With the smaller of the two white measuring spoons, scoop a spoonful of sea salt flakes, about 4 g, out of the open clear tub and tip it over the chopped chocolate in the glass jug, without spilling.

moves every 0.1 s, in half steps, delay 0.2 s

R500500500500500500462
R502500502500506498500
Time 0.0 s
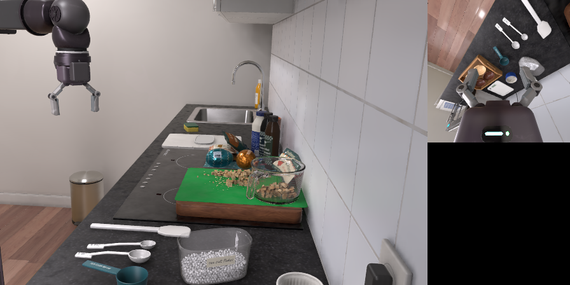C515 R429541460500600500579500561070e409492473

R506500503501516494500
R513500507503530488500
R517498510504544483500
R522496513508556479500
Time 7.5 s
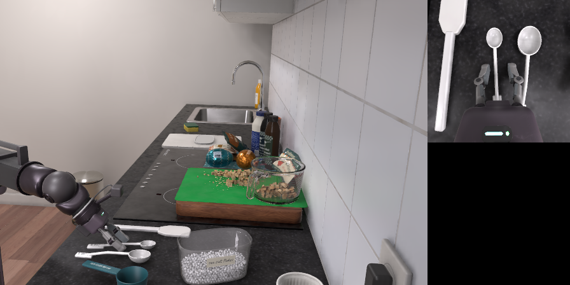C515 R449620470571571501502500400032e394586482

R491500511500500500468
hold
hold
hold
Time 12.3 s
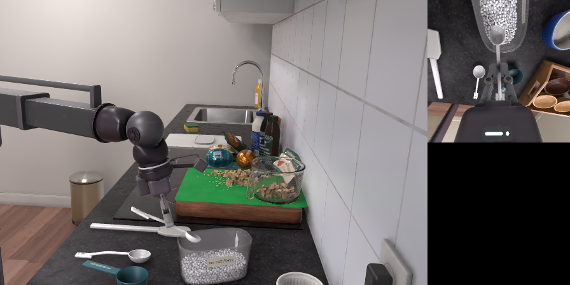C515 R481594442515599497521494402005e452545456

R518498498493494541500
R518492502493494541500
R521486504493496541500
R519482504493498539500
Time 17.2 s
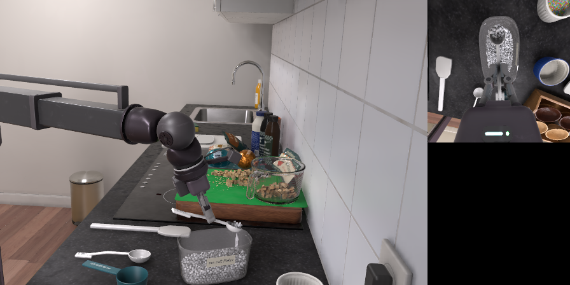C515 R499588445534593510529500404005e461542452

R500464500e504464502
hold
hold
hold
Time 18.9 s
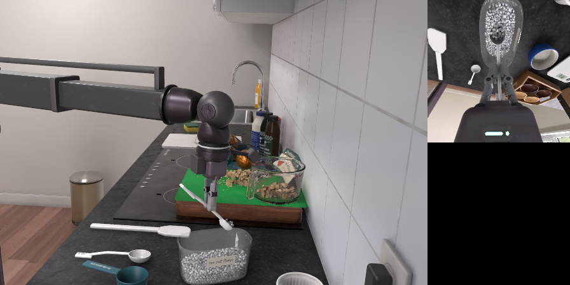C515 R500583445490599495543500410005e483535458

R506486501483488530500
R504482502483488530500
R506478503481488528500
R507474505481488528500
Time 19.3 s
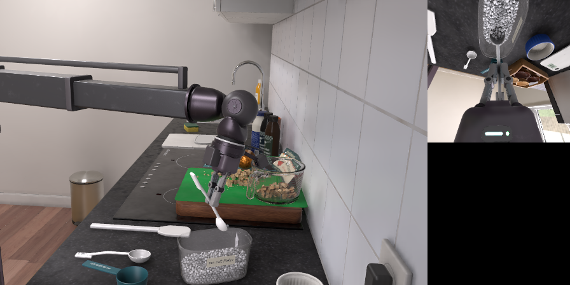C515 R501580445469593482551500414005e494535464

R506470503481488528500
R506468503479490529500
R507466505479490527500
R507466505481490524500
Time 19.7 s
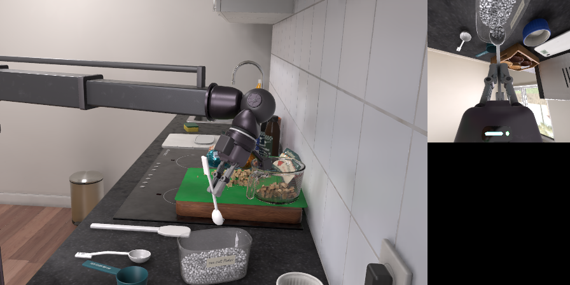C515 R503574446452581465559500419005e503535471

R507466505483490522500
R507474505486492518500
R504482503491496511500
R502490502495498505500
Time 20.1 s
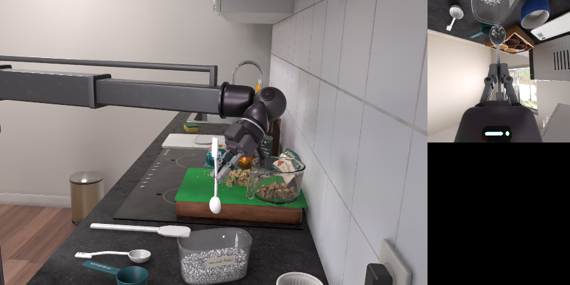C515 R504568447443566452564500424005e509535478

hold
hold
hold
hold
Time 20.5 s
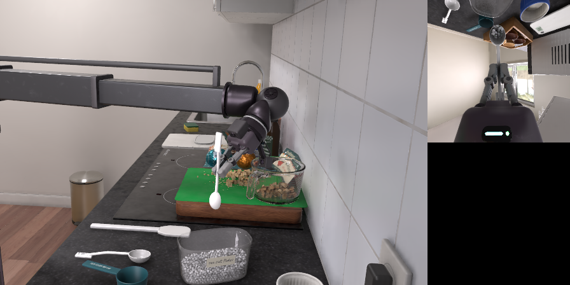C515 R505566448442564450565500424005e510535479

hold
hold
hold
R496508498505500495500
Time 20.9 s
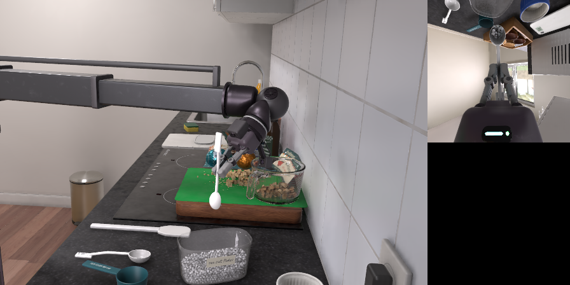C515 R505566448442564450565500424005e510535479

R493516495511500489500
R491526491516500482500
R486534488519500478500
R484542486525500473500
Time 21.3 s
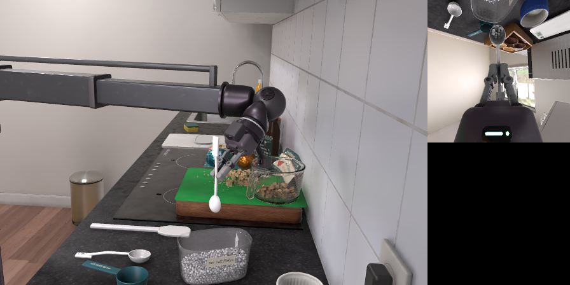C515 R503570447447572455565500424005e506535477

R484542486526500469500
R484538486528500466500
R482532486528498466500
R482526486528500468500
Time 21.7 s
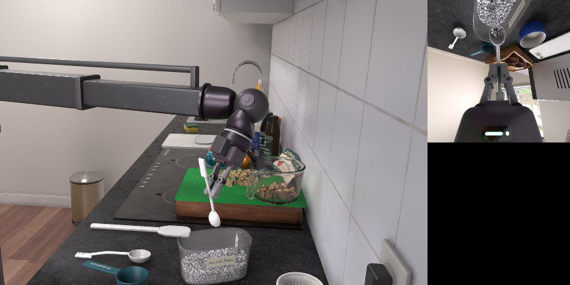C515 R500579443465589470565500424005e494535467

R484520486528500468500
R491514489528500468500
R493508495528500468500
R498504498526500469500
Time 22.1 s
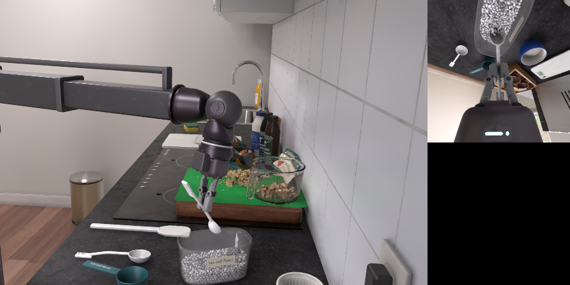C515 R497583441489599491565500424005e480535456

R504498503526500469500
R511492509528500468500
R518486516528498466500
R525480523528498466500
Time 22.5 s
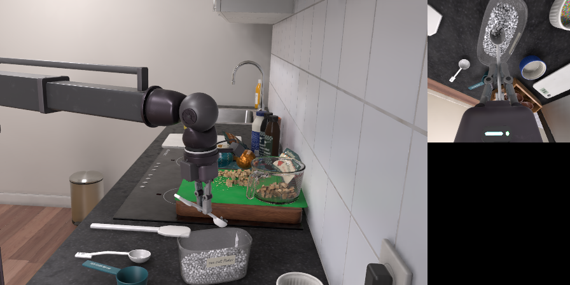C515 R498583442513599511565500424005e470535448

R530476531528498468500
R541472543527496471500
R553470556525494475500
R558474566520494480500
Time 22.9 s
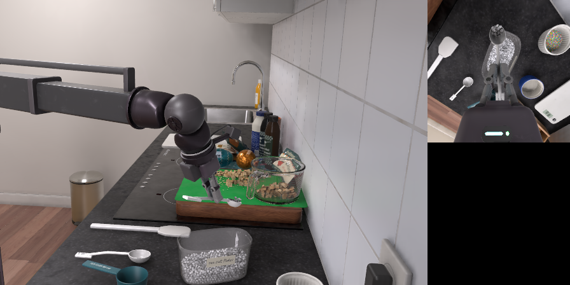C515 R505578448536588532567500426005e466535445

R559480571512492486500
R557488576507488493500
R556494580503486496500
R552498580502486498500
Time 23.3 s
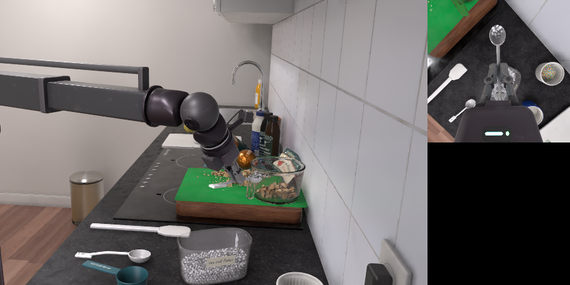C515 R518574464542580543572500430005e476535454

R548500583500484500500
R546502585500482500500
R543502586500482502500
R537506588497482504500
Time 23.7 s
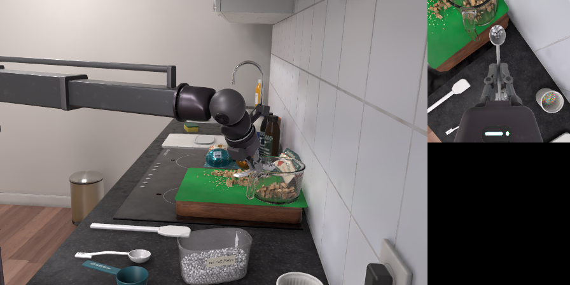C515 R529574482537579548580500440005e488535468

R533510587491482505500
R528514583485484508500
R523518578479484511500
R521522570475484513500
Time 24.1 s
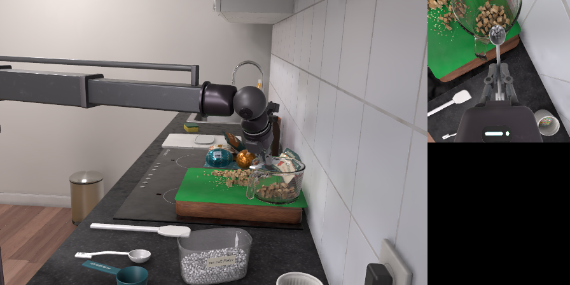C515 R537576501527584548587500451005e500535485

R517524560471484514500
R514524553467484514500
R513520545465486514500
R512516537463488512500
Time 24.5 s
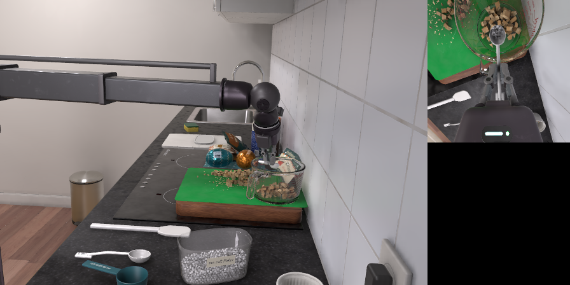C515 R541581515513594531593500462005e511535505

R510512529461488513500
R509506523461486513500
R510500519463488510500
R508498513469490508500
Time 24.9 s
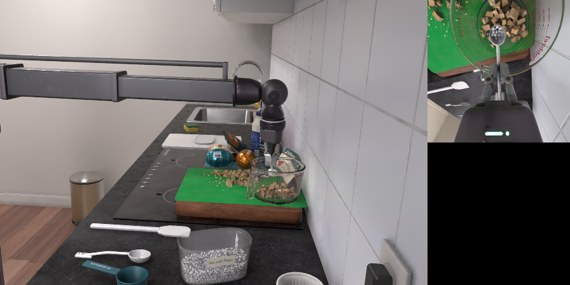C515 R543584522501600503596500472005e518535523

R503496510477492507500
hold
R500498502
R500498500500500500500
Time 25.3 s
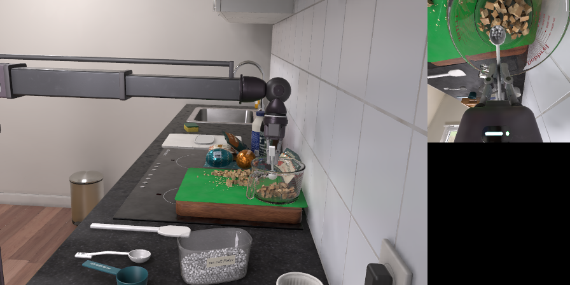C515 R544583524496599485597500477005e522535533

hold
hold
R502498504494498501500
R503496506486496502500
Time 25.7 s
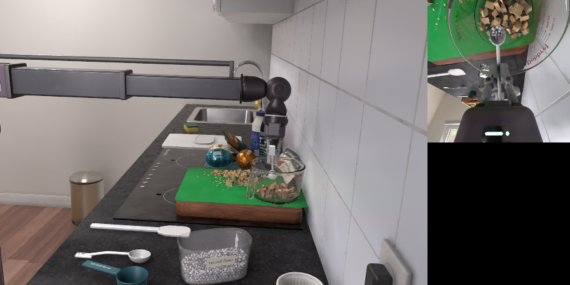C515 R544583524496599485597500477005e522535533

R503492512476494505500
R504486516468490506500
R506480517464490506500
R504474520463490507500
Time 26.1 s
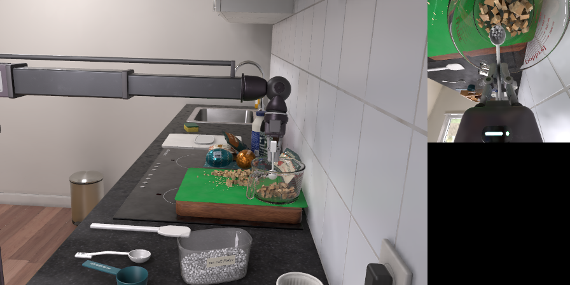C515 R545582526495595469598500482005e523535543

R504470518462490505500
R502466520462492505500
R502462520462492505500
R503458522462492503500
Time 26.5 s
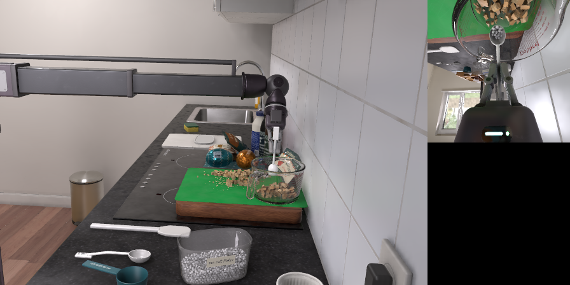C515 R546575531494582443599500489005e525535558

R500454520462494503500
R500450520462494503500
R500448520462496501500
R500444520462496501500
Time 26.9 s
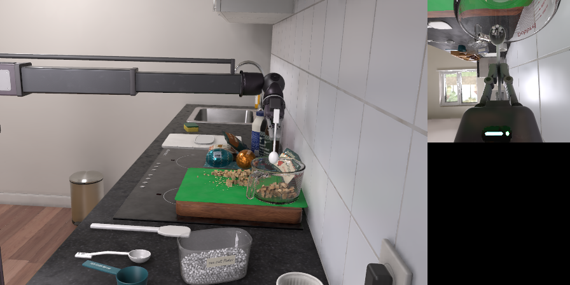C515 R547565535496562422600500495005e524535572

R500442520462496503500
R500440518462498503500
R500440518462498501500
R500442516466500500500
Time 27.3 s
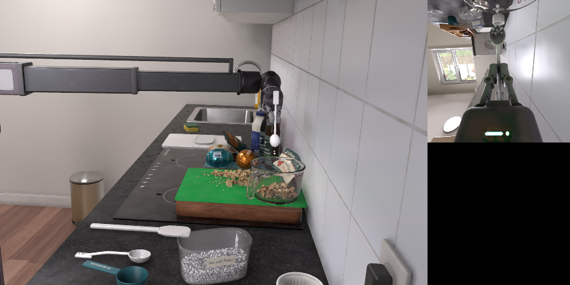C515 R547553540497537407600500497005e524535582

R499448512470500500500
R501458508476500501500
R501468506482500500500
R500478504488500499500
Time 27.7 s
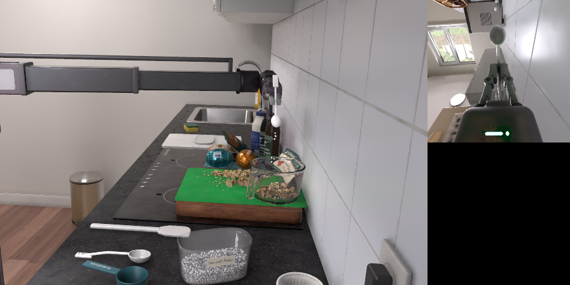C515 R547542543497515401600500497005e524535588

R500486502494500501500
R500494500498500500500
hold
hold
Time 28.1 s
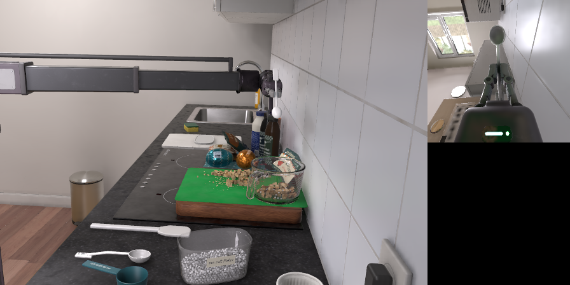C515 R547539543497509400600500497005e524535588

hold
R491512493506502501500
R480524484512506503500
R467538476523510503500
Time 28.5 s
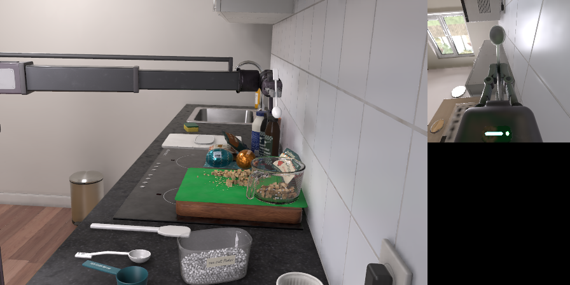C515 R546540543497511401600500497005e523535588

R458552467531512502500
R449560458538516499500
R442566453542520495500
R440566451541522493500
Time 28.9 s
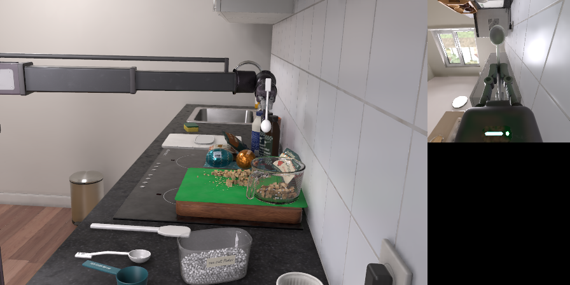C515 R537551536488532406599503488005e519535579

R439564449541522491500
R439560449541522487500
R435556447540522483500
R435550447538522481500
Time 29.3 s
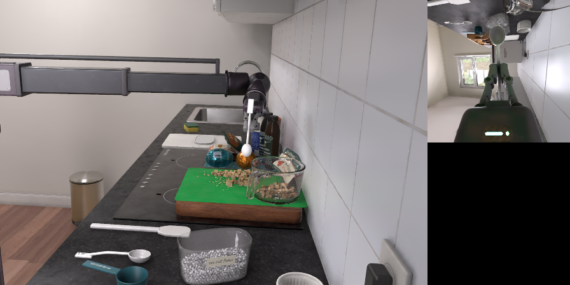C515 R523564525477560423596502472005e510535561

R435546447536522480500
R435542449534522478500
R436538451532524478500
R436532453529524476500
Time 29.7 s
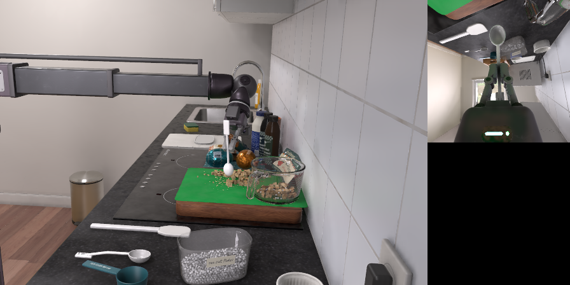C515 R509575513477581447590497456005e496535541

R436528455527524475500
R436522457527524475500
R438518457525526475500
R439514459523526473500
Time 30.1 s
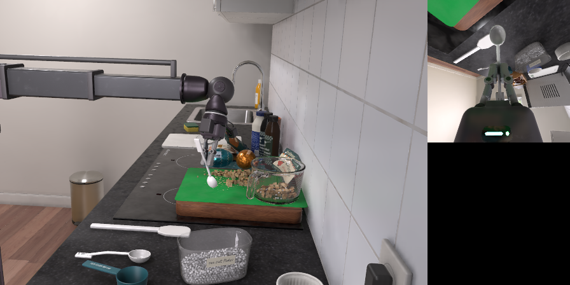C515 R495581504486594469579492439005e477535523

R439510459523526471500
R439506461523526471500
R441502461521528471500
R441498461520528469500
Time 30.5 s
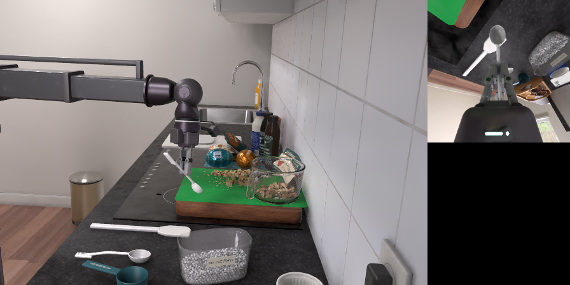C515 R481583495503599488562489423005e456535507

R443494463519528470500
R443488465518528468500
R445484464518528468500
R445480464516528468500
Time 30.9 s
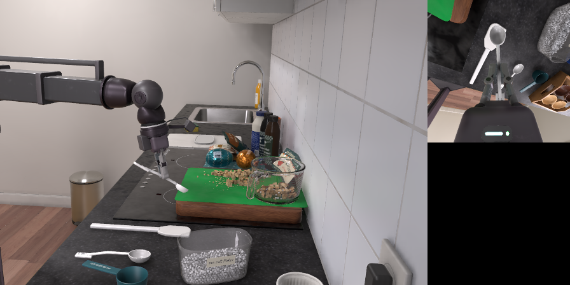C515 R468582487525597499541489410005e433535496

R449476464516526466500
R451474464514526464500
R453470463514526464500
R458468467512522468500
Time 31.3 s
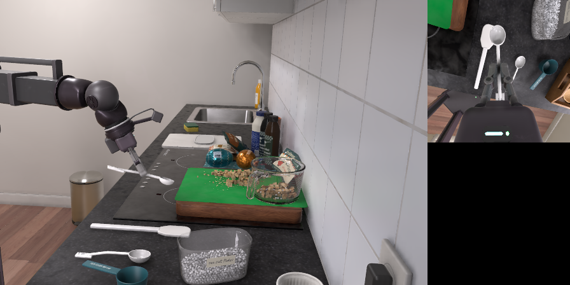C515 R457577479550587503519493402005e411535488

R466468470511518471500
R475474477509514477500
R484482482506508483500
R493490489503504492500
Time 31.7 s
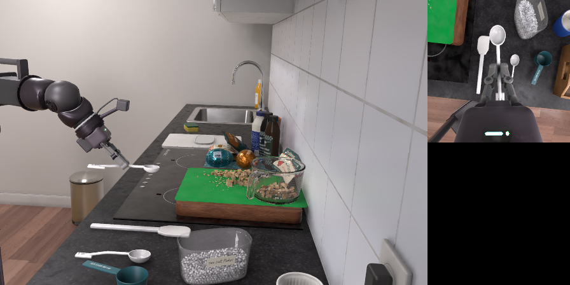C515 R449571473568573501503499400005e395535485

hold
hold
hold
hold
R500502500
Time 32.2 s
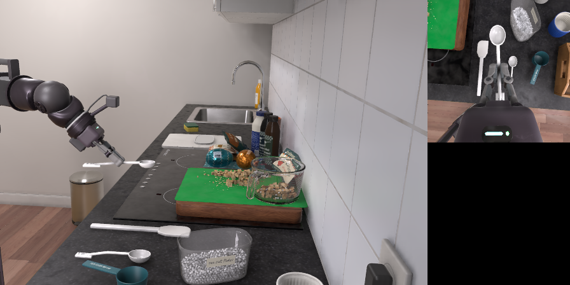C515 R448569471571571501502500400005e393535484

R500510500e498510500
R500520500e498520500
R500530500e498530500
R500540500e500538500
R500550500e502542500
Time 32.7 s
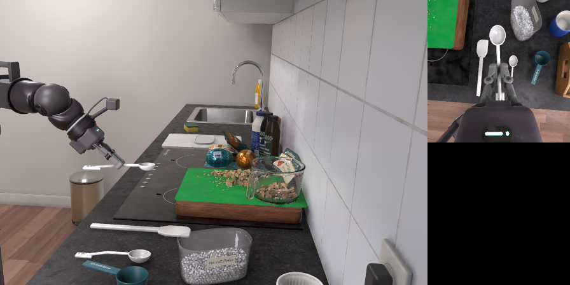C515 R448573471571571501502500400005e393539484

R500558500e504544502
R500556500e504544502
R500550500e500542500
R500550500e500542500
